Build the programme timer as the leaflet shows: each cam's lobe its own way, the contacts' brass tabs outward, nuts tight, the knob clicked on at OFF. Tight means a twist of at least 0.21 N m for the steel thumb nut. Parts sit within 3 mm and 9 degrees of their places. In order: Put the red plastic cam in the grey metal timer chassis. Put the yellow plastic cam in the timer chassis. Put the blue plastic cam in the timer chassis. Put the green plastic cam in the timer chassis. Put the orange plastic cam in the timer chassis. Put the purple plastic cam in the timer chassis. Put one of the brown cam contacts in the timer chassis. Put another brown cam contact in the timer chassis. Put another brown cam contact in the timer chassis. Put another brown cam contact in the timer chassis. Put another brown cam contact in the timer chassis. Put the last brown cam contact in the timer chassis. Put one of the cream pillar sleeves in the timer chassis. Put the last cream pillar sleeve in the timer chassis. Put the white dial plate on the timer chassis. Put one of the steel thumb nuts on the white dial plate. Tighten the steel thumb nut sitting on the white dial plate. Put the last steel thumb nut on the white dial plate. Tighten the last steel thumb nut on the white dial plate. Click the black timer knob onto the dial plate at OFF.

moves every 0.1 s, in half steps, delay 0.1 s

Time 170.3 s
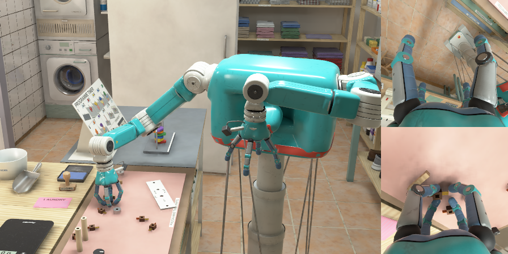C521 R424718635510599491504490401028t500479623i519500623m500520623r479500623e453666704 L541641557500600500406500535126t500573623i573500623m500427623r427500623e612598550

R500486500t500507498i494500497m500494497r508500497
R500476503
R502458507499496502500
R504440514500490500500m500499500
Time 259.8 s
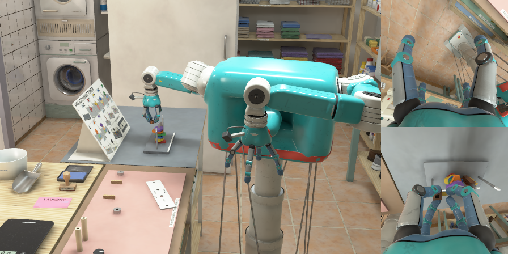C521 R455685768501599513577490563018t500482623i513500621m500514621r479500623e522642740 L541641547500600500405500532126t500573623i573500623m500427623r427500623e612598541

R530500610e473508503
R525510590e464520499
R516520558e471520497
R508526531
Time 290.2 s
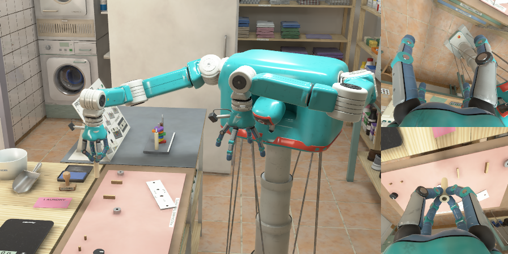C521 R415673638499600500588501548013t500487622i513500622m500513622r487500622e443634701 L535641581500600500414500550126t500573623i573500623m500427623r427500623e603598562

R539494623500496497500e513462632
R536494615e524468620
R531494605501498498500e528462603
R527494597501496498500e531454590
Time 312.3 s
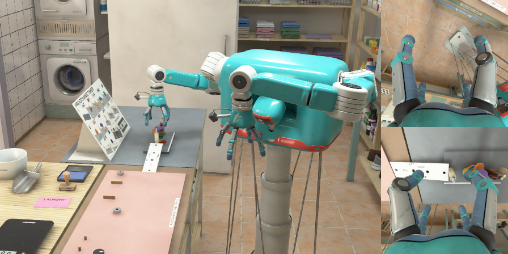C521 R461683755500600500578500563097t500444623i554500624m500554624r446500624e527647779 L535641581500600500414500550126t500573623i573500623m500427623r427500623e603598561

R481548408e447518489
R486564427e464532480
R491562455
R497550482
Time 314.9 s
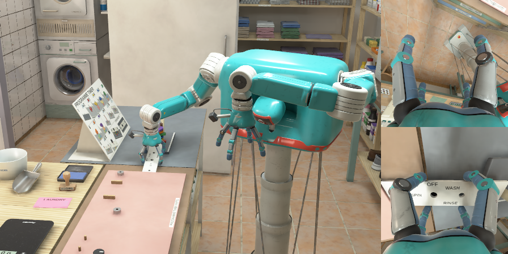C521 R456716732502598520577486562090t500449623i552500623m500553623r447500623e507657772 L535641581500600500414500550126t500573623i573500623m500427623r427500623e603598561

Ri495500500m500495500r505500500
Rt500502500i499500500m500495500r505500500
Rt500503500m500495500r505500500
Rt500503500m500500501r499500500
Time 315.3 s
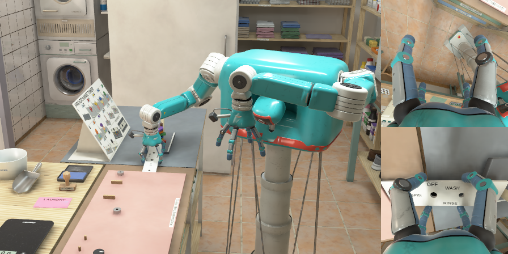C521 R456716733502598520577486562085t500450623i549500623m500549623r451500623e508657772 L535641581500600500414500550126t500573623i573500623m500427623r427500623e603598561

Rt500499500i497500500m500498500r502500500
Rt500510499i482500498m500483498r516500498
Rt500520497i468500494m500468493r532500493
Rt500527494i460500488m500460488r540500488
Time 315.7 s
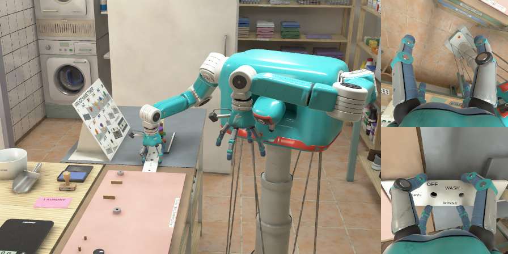C521 R456716733502598520577486562081t500452623i547500623m500547623r453500623e508657772 L535641581500600500414500550126t500573623i573500623m500427623r427500623e603598561

Rr538500489
Rt500525495
Ri462500489
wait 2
R500494500503500500500e490494502
R501490498506500500500e482486506
R501484498506500500500e478482507
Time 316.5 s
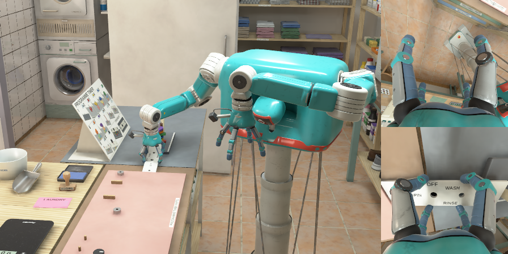C521 R456716732502598521577485562078t500454623i546500623m500545623r455500623e507657772 L535641581500600500414500550126t500573623i573500623m500427623r427500623e603598561

R501480498504500498500e479482506
R500474494e483486504
R501470490497500500500e484480507
R499466489492500501500e487470515
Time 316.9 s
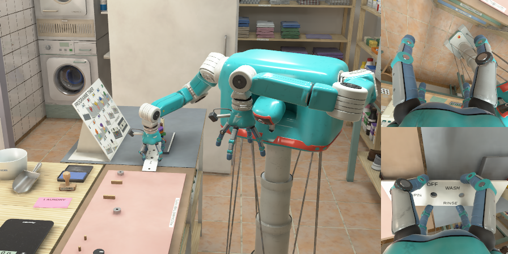C521 R456712732503597524577483562078t500454623i546500623m500545623r455500623e502653773 L535641581500600500414500550126t500573623i573500623m500427623r427500623e603598561

R501462490486500501500e500472516
R499456492480500502500
R500452494479500503500
R501446498486500501500
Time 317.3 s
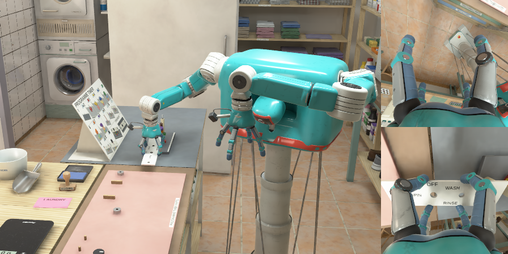C521 R456705729502599514577490563078t500454623i546500623m500545623r455500623e502648776 L535641581500600500414500550126t500573623i573500623m500427623r427500623e603598561

R502442501
R504440517
R507440538e524476518
R514452573497502500500e566480522
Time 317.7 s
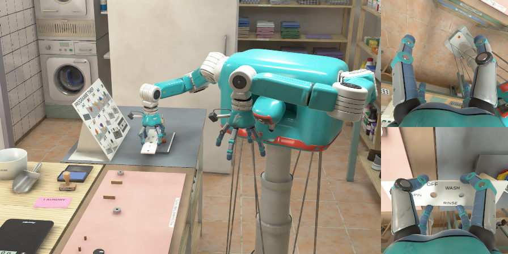C521 R456693730501600507577494564078t500454623i546500623m500545623r455500623e505643779 L535641581500600500414500550126t500573623i573500623m500427623r427500623e603598561

R519466603e591472523
R522476619496500502500e602486511
R522482619496500502500e595500500
R522486619494500500500e579510491
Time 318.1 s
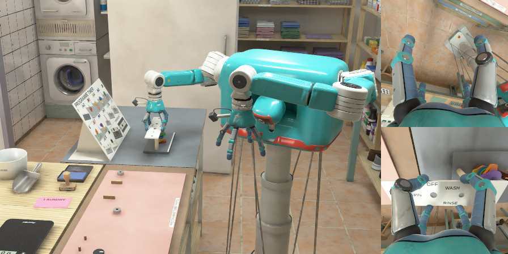C521 R460685750500600505577497563078t500454623i546500623m500545623r455500623e522639783 L535641581500600500414500550126t500573623i573500623m500427623r427500623e603598561

R521486618e559514487
R519490603497500500500e542504491
R517492585497500500500e526502494
R510496562e512514492
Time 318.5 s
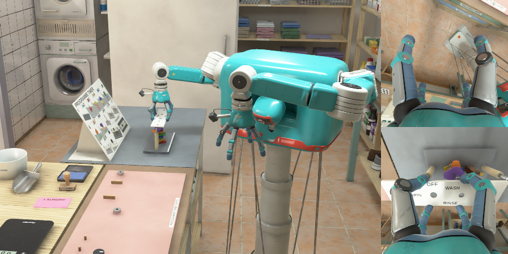C521 R465683774500600500578500563078t500454623i546500623m500545623r455500623e536640781 L535641581500600500414500550126t500573623i573500623m500427623r427500623e603598561

R506500539e505514494
R504502520
R502500507
hold
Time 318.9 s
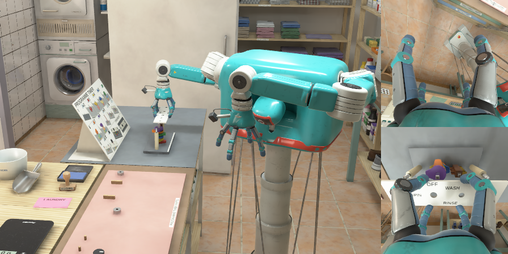C521 R466683784500600499577500563078t500454623i546500623m500545623r455500623e538642780 L535641581500600500414500550126t500573623i573500623m500427623r427500623e603598561

R498498499
hold
hold
hold
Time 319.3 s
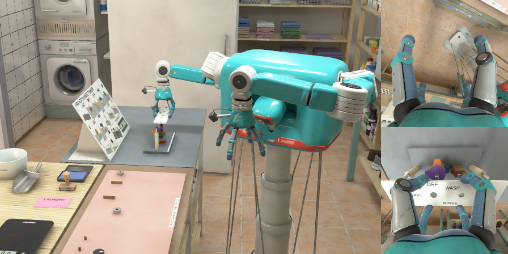C521 R466684784500600500578500563078t500454623i546500623m500545623r455500623e538642780 L535641581500600500414500550126t500573623i573500623m500427623r427500623e603598561

hold
R489510504
R478524507
R478528507
R483524504
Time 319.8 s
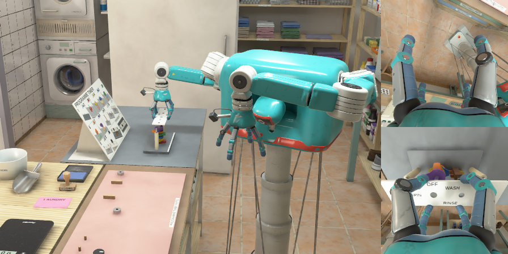C521 R464687785500600500577500563078t500454623i546500623m500545623r455500623e536643780 L535641581500600500414500550126t500573623i573500623m500427623r427500623e603598561

R490516502
R497510500
R500508500
R502510501
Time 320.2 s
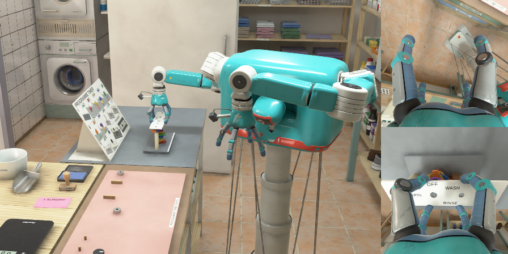C521 R462691785500600500578500563078t500454623i546500623m500545623r455500623e533645780 L535641581500600500414500550126t500573623i573500623m500427623r427500623e603598561

R500518500
R500526500
R500518500
R502504501
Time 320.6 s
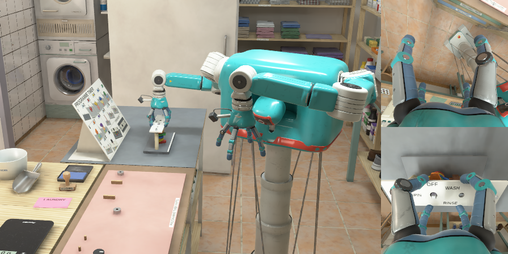C521 R462696785500600500577500563078t500454623i546500623m500545623r455500623e534647779 L535641581500600500414500550126t500573623i573500623m500427623r427500623e603598561

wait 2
R500498500t500519497i471500493m501471493r529500493
Rt500506499i490500499m500490499r510500499
Rt500499500i501500500m500501500r499500500
Rt500498500i502500500m500502500r498500500
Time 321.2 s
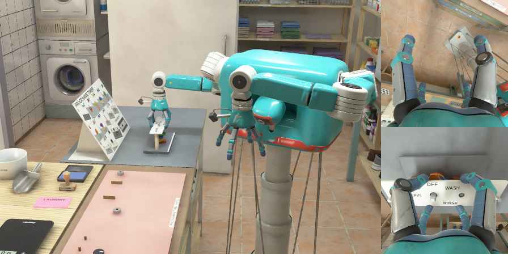C521 R462697785500600500578500563081t500452623i548500623m500547623r453500623e534647778 L535641581500600500414500550126t500573623i573500623m500427623r427500623e603598561

Rt500497500i503500500m500503500r497500500
Rt500496500i503500500m500503500r497500500
Rt500492500i508500500m500509500r491500500
Ri508500500r491500500
Rt500497500i505500500m500505500r495500500
Ri501500500
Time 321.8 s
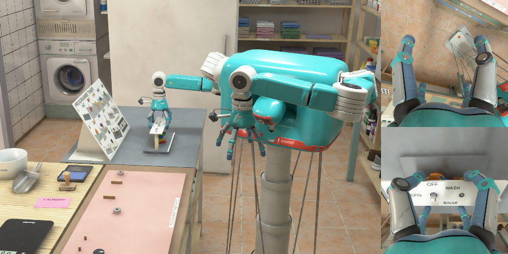C521 R462697785500600500578500563097t500444623i555500623m500555623r445500623e534647778 L535641581500600500414500550126t500573623i573500623m500427623r427500623e603598561

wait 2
R502492501
R502468501e499492504
R498444493t500505500i495500500m500496500r505500500e495484509
R481444455t500513500i487500500m500488500r513500500e478490507
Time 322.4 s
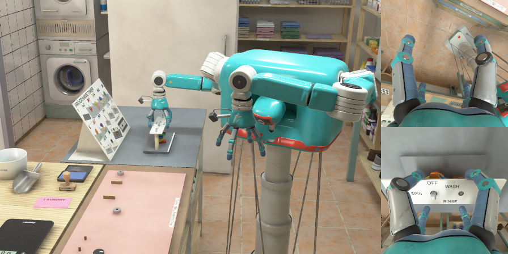C521 R462695785500600500578500563098t500444623i556500623m500556623r444500623e534647779 L535641581500600500414500550126t500573623i573500623m500427623r427500623e603598561

R463458413i487500500m500488500e456506502
R453478392i487500500m500488500r512500500e439520495
R451494385i488500500m500488500r512500500e428528489
R451500382t500502500i488500500m500488500r512500500e420520489
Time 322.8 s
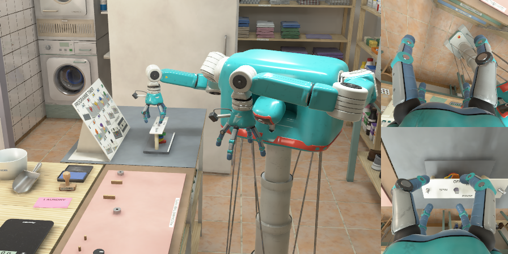C521 R455686769500600500577500563075t500456623i544500623m500545623r456500623e525647779 L535641581500600500414500550126t500573623i573500623m500427623r427500623e603598561

R451500382t500506500i488500500m500488500r512500500e413498494
R451500382t500511500i495500500m500495500r505500500e406480496
R451502382t500512500i495500500m500495500r505500500e398474489
R453502383t500502500i495500499m500495499r505500499e392470481
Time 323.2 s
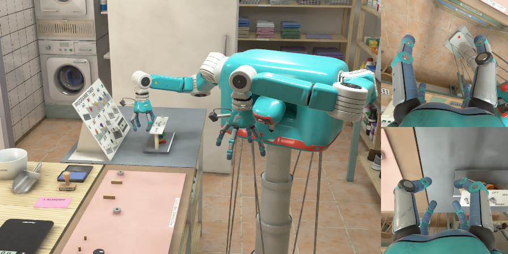C521 R444687743500600501577499563057t500462623i531500623m500532623r468500623e506648777 L535641581500600500414500550126t500573623i573500623m500427623r427500623e603598561

R451504385497500500500t500508497i482500494m500481494r518500494e390470469
R451512385t500501500i498500500m500497500r502500500
R454522387t500511497i489500496m500488496r511500496
R457540397t500499502i508500503m500508503r492500503
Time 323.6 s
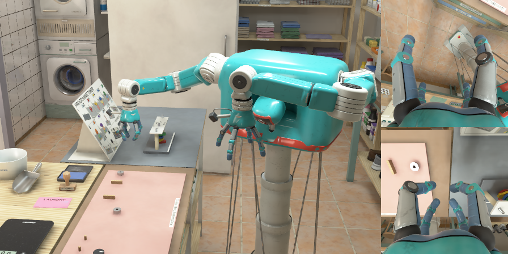C521 R433689718500600500577500563037t500471621i521500620m500521621r479500620e482643770 L535641581500600500414500550126t500573623i573500623m500427623r427500623e603598561

R463556413t500499501
R477560444t500497502r492500503
R491554474
R498532493
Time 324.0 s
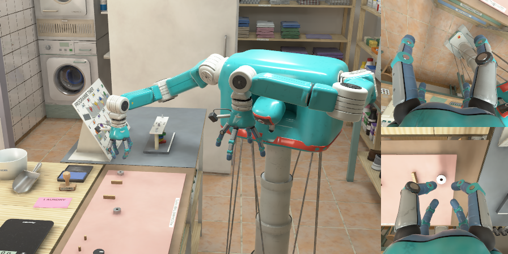C521 R426699700500600500577499563041t500472623i526500623m500526623r474500623e470649756 L535641581500600500414500550126t500573623i573500623m500427623r427500623e603598561

R502510501
R502500501
hold
hold
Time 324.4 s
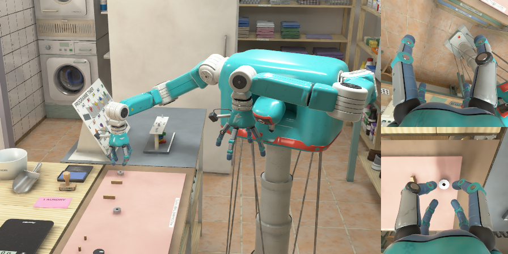C521 R425706698500600500577500563044t500472623i528500623m500529623r472500623e470651755 L535641581500600500414500550126t500573623i573500623m500427623r427500623e603598561

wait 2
R500528500500502500500
R501554498
R501554498e512528486
R500536500
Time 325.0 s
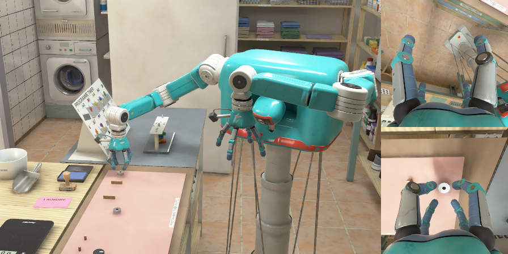C521 R425712698500600500578500563044t500472623i528500623m500529623r472500623e471653754 L535641581500600500414500550126t500573623i573500623m500427623r427500623e603598561

R502518501
R502504501t500504500i496500500m500495500r504500500
Rt500509500i492500500m500491500r508500500
R500498500t500507497i489500496m500489496r511500496
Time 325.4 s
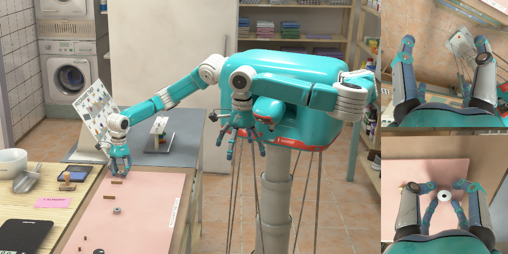C521 R425717698500600500578500563042t500472623i528500623m500528624r472500623e472656752 L535641581500600500414500550126t500573623i573500623m500427623r427500623e603598561

Rt500502500i497500500m500497500r503500500
Rt500504500i496500500m500496500r504500500
Rt500501502i499500502
Rt500503501i497500501
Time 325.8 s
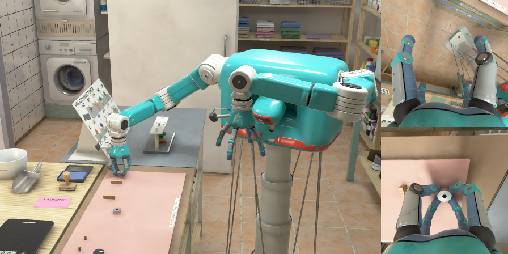C521 R425718698500600500578500563029t500479623i521500622m500521623r479500623e472656752 L535641581500600500414500550126t500573623i573500623m500427623r427500623e603598561

Rt500508496i487500494m500487494r513500494
Rt500514492i480500488m500479488r521500488
Rt500510494i484500491m500483491r516500491
Rt500508496i487500493m500485493r514500493
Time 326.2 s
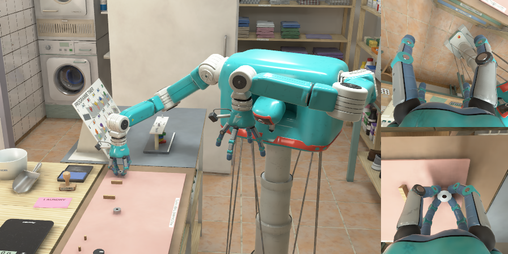C521 R425718698500600500578500563022t500482622i517500622m500518622r482500622e472656752 L535641581500600500414500550126t500573623i573500623m500427623r427500623e603598561

R502494501t500510495i485500492m500483491r516500492
R502490501t500512494i482500491m500481490r519500490
R502484501i481500490m500480489
R502478504t500513494r520500489
R508470518t500513493i480500489m500479488
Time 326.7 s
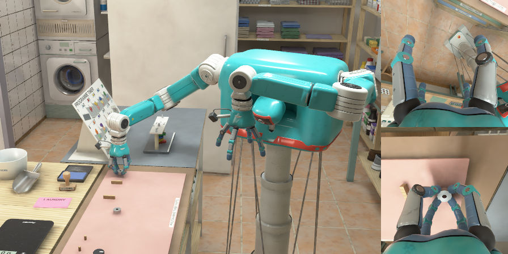C521 R425716698500600500578500563022t500482622i517500622m500517622r482500622e472656752 L535641581500600500414500550126t500573623i573500623m500427623r427500623e603598561

R518460537r521500488
R535450567
R551444591t500514493m500478488r522500488e563462577
R558444605t500515492i478500487m500477486r523500486
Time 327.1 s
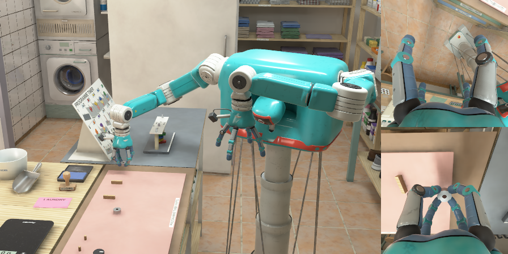C521 R428710703500600500578500563021t500482622i517500622m500517622r482500622e476650761 L535641581500600500414500550126t500573623i573500623m500427623r427500623e603598561

R558444608i477500486m500475485r524500485
R558444608
R557444606m500476485r524500486e603468552
R555444608e613500531
